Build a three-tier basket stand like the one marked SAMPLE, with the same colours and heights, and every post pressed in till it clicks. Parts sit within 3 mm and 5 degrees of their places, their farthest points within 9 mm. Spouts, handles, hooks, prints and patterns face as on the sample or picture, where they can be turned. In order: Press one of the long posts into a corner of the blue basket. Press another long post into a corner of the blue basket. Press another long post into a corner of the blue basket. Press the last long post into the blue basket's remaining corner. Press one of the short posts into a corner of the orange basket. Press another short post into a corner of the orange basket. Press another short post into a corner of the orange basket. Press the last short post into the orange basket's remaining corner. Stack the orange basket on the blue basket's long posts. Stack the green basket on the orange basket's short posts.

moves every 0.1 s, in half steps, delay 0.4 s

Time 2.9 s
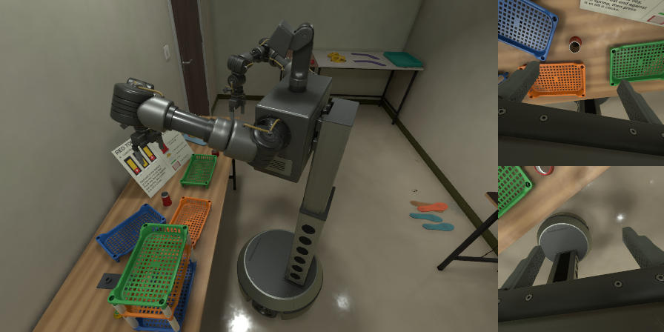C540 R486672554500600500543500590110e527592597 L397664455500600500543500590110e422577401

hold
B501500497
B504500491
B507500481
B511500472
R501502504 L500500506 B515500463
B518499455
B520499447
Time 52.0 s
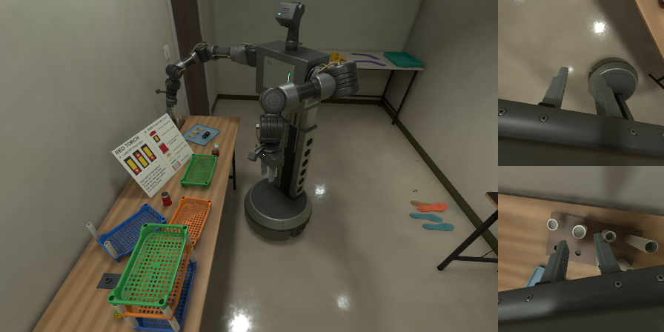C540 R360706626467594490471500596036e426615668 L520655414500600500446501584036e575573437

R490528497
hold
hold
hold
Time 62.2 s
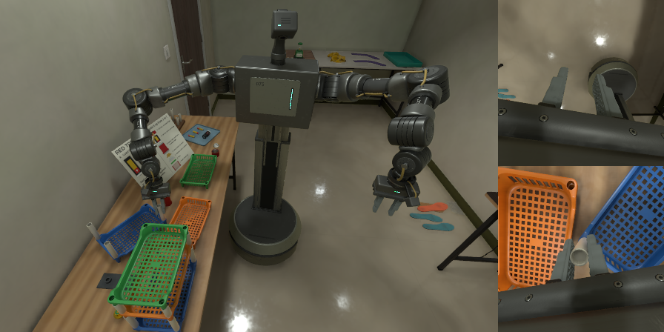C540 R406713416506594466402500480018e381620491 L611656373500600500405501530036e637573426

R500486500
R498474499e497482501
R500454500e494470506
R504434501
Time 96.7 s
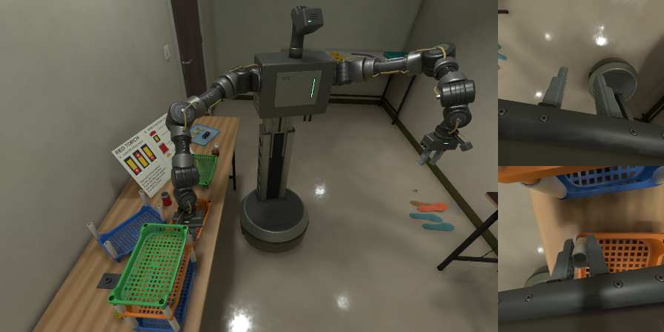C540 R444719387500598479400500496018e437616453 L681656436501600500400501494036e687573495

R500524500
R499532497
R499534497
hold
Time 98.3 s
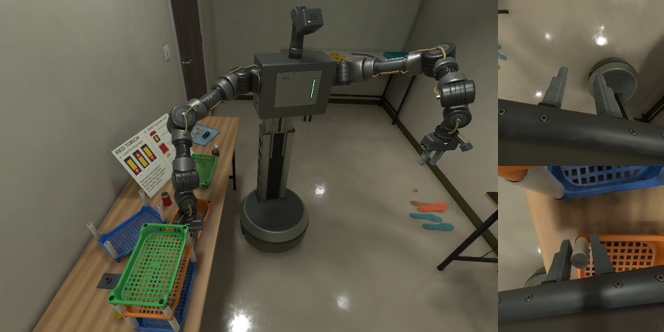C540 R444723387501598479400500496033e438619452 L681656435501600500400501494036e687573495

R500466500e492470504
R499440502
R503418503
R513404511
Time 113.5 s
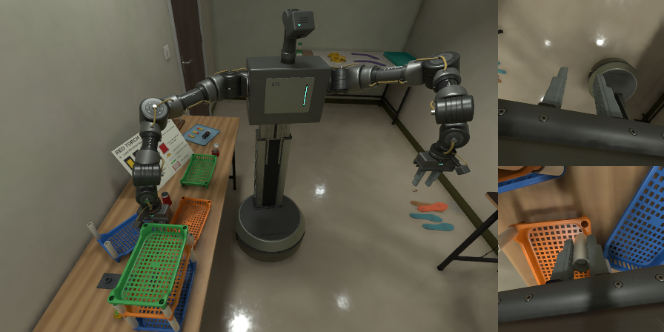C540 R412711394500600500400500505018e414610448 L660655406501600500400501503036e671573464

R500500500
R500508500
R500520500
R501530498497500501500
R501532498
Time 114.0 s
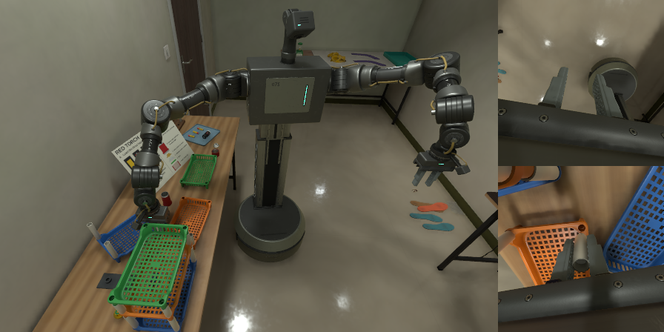C540 R411712394500600500400500506018e416612447 L660655406501600500400501503036e671573464

R500530500
R500524500
R500522500
R500522500
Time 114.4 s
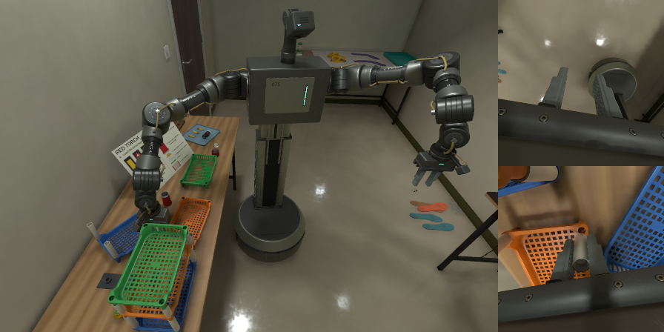C540 R411716393500600500400500506018e416614446 L660656406501600500400501503036e671573464

R500522500
R500526500
R500530500
hold
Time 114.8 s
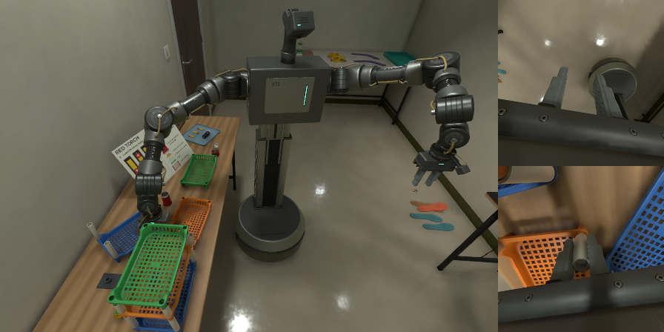C540 R411721393500600499400500506018e418618446 L660655406501600500400501503036e671573464

hold
hold
hold
R500516500
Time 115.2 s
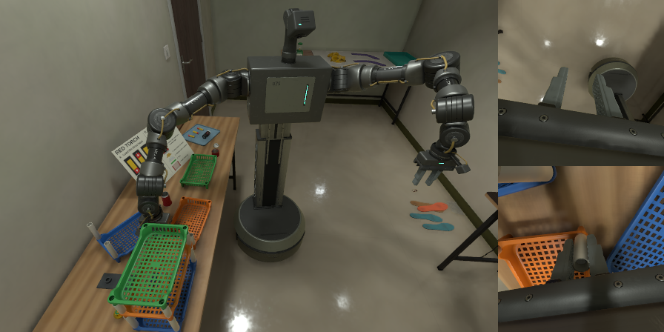C540 R411722393500600499400500506018e419620445 L660655406500600500400500503036e671573464

R500504500500500500518
R498500499
hold
hold
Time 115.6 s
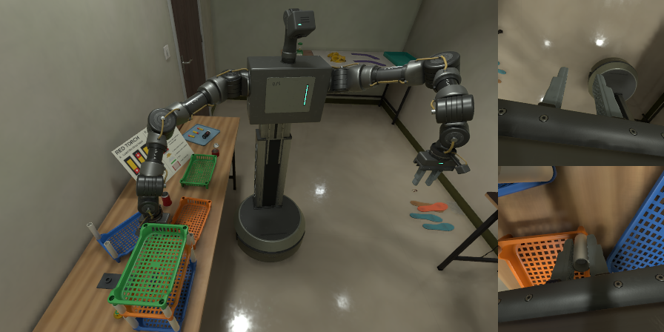C540 R411722393500600500400500506018e419620445 L660656406500600500400500503036e671573464

hold
hold
R500498500
R500486500
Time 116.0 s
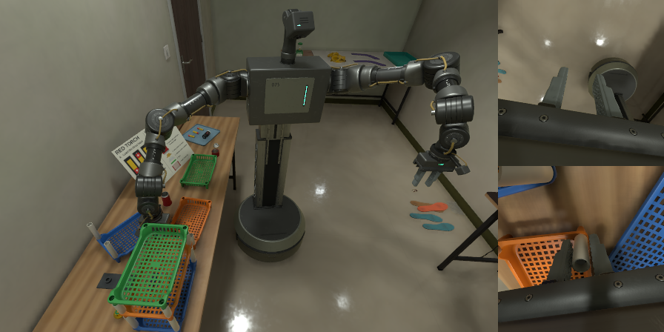C540 R411723393500600500400500506032e418619445 L660656405501600500400501503036e671573464

R500466500
R500438500
R503418503
R517404507
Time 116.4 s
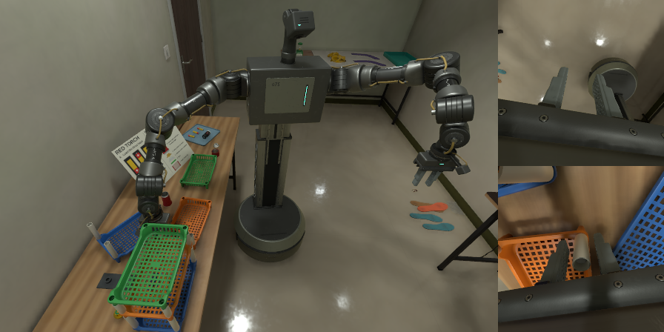C540 R412722393500600500400500506036e418619446 L660655406501600500400501503036e671573464

R536402513e476436522
R560412521
R581426528
R593444532
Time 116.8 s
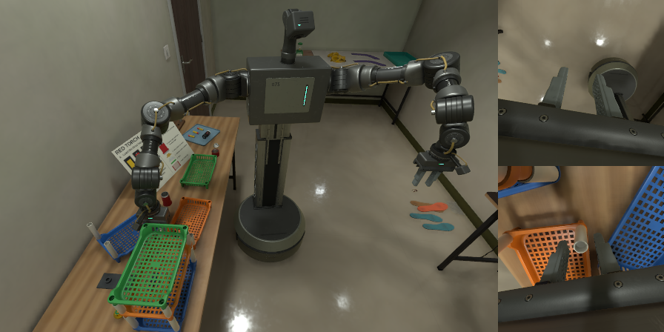C540 R412711393500600499400500506036e415612448 L660655406501600500400501503036e671573464

R600454534
R599460533e511472493
R593464530e516462488
R570474524e522468484
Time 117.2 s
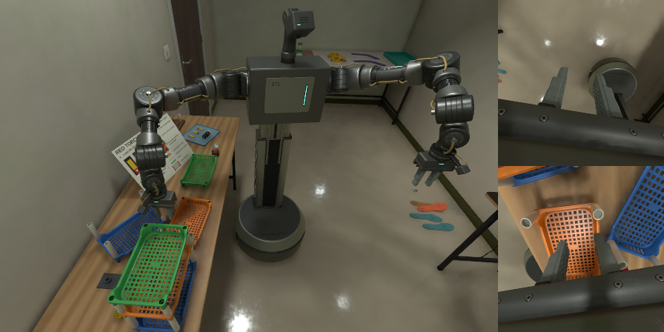C540 R423693397499600499400499506036e410601453 L660655406501600500400501503036e671573464

R547484517
R523494507
hold
hold
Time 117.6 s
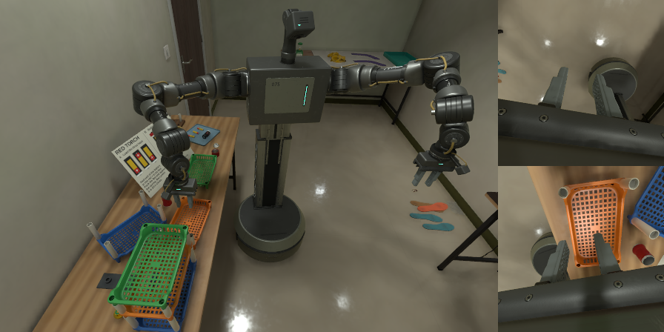C540 R443684404499600499400499506036e412595452 L660656406501600500400501503036e671573464

hold
hold
hold
hold
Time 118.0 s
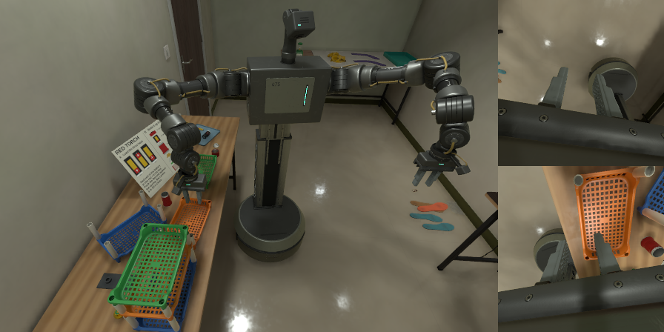C540 R449682406499600499400499506036e414592451 L660656406501600500400501503036e671573464

B496500494
B488500484
R499498504 B478501472
R495496509 L496494507 B470501461
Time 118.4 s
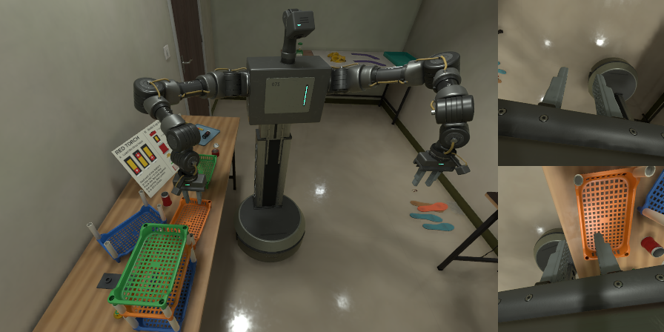C540 R449682406500600500400500506036e414592451 L660656406501600500400501503036e671573464

R494496511 L493492508 B463502452
B457502444
L498500499 B450503437
R501498503 B446503431
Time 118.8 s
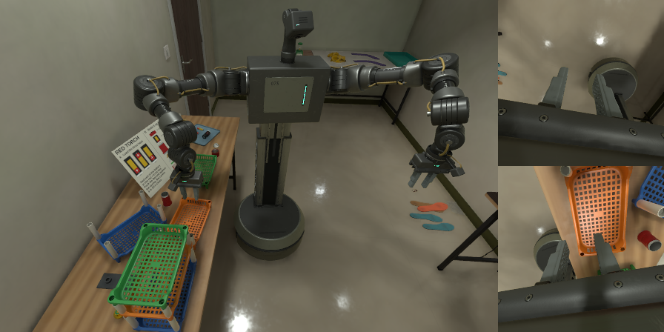C540 R443682414499600500401499510036e409592461 L654656404500600501400500507036e667573464

B443504426
L500496506 B441504424
B440504424
R502500501 B440504425
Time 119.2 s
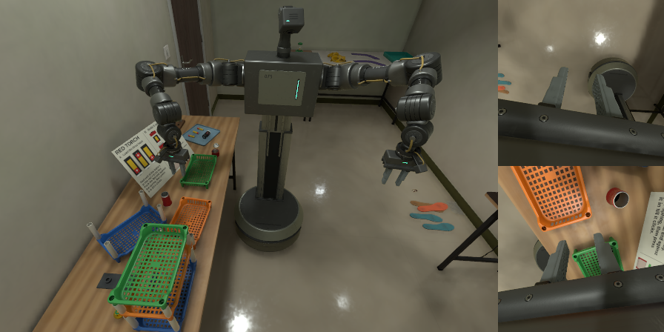C540 R422682452500600500404500527036e398592504 L628656407501600500403501524036e652573463

B442504426
B445504430
B450503436
B456503444
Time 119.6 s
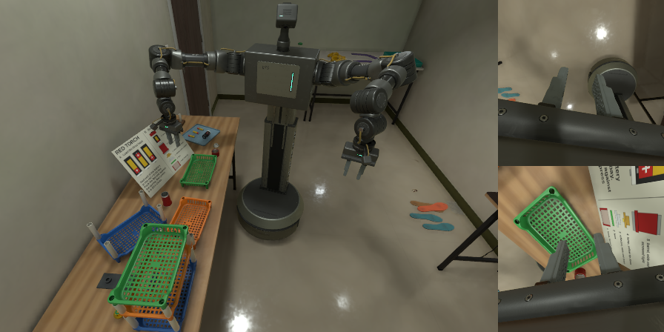C540 R406682509500600500412500548036e394592565 L595655418501600500411501546036e632573465

B462502453
R501500492 L502504492 B469502462
B478501473
B486501483
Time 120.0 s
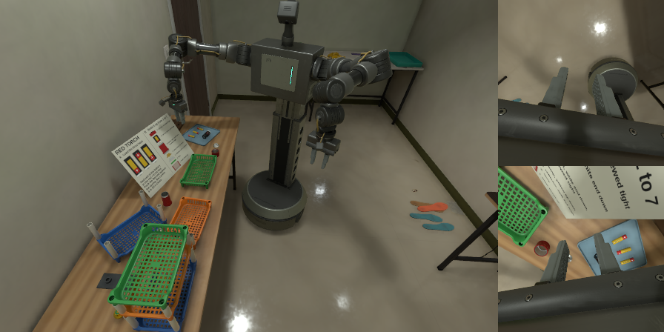C540 R403682565499600500425500566036e403593622 L568655434501600500423501564036e614573472

R498502493 L502504494
R498502493 L501504496
hold
R501500498
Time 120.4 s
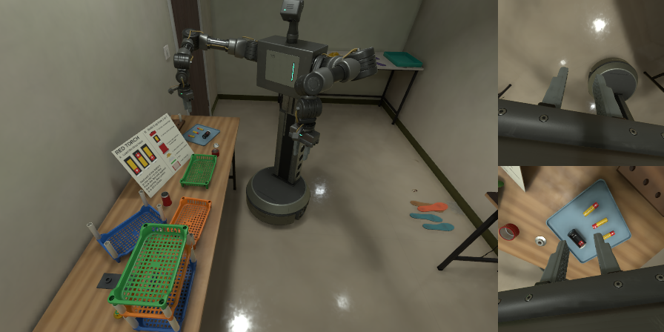C540 R407681596499600500434500575036e414593652 L555655446501600499432501573036e605573478

hold
hold
hold
hold
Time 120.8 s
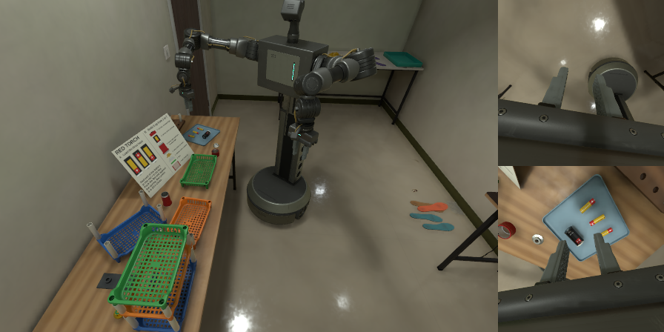C540 R408682597499600500435500576036e415593654 L555656446501600500432501574036e605573479

hold
hold
hold
R493506510499502502500
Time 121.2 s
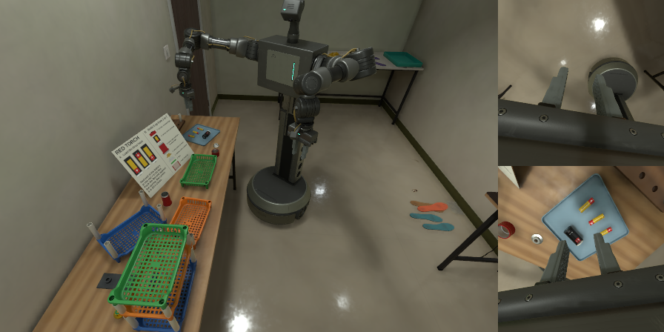C540 R408682598499600500435500576036e415593654 L554655447501600500433501574036e605573479

R480514517497504503500
R463526532494508506500
R448536544493512508500
R438546556493516510500
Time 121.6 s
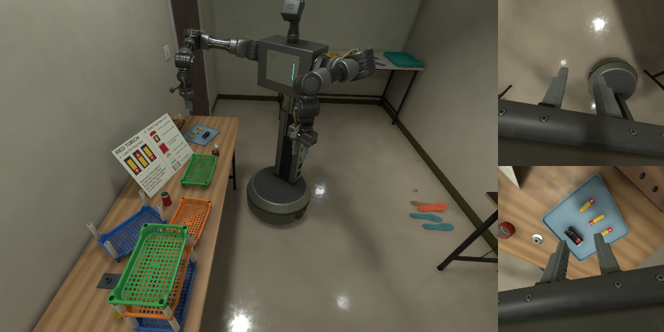C540 R408682598499600500435500576036e415593654 L554656446501600500433501574036e604573479

R433548560492518512500
R432548562491516514500
R430548562491516514500e510522556
R430548562491516514500
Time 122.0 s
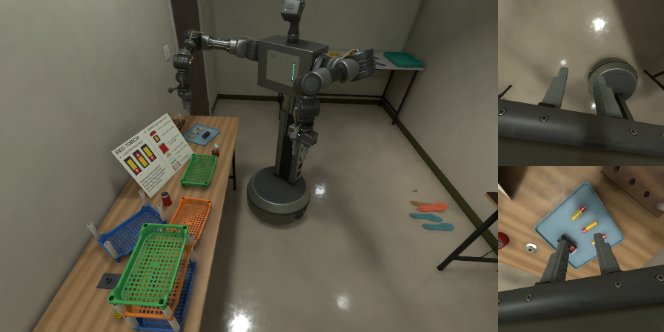C540 R401687604495600497439500579036e415596661 L554656446501600500433501574036e604573479

R430548562491516514500
R430550562491516514500
R431548560493516515500
R433544558493516515500
